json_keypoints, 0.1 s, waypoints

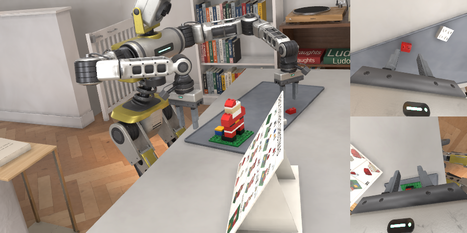R 409 -257 153, 1 0 -100, -100 -3 -1, 46. L 531 257 73, -1 -1 -100, -47 -88 1, 46. Base. Camera 1234 -1235 717, -62 69 -38, 77 62 -13
{"right": {"points": [407.8, -256.9, 272.7, 441.6, -255.6, 153.0, 376.0, -257.8, 152.5]}, "left": {"points": [531.5, 257.6, 193.2, 515.3, 227.5, 73.5, 546.5, 286.1, 72.9]}, "base": [0.0, 0.0, 0.000]}

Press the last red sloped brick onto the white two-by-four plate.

{"right": {"points": [407.8, -257.4, 272.9, 441.7, -255.3, 153.2, 376.1, -258.5, 152.6]}, "left": {"points": [533.7, 264.9, 173.0, 518.9, 235.6, 52.9, 548.6, 294.9, 53.1]}, "base": [-0.3, 0.1, 0.000]}
